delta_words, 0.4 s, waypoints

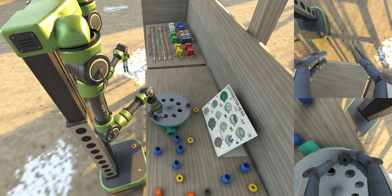R 1 940 707, -4 100 4, -88 -6 48, 21, tips 0 -17 143, 12 20 146, -12 21 146. L -247 850 1217, 0 100 0, -5 0 100, 79, tips 0 49 145, 12 -47 147, -12 -48 147. Base. Camera 1888, -5 72 69, 100 7 0

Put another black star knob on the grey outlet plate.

R down 5 away 1 tipright 1 open 1t500498500i500502500m500501500 L down 1 close 1t500499500i500500500m500500500 B500500500
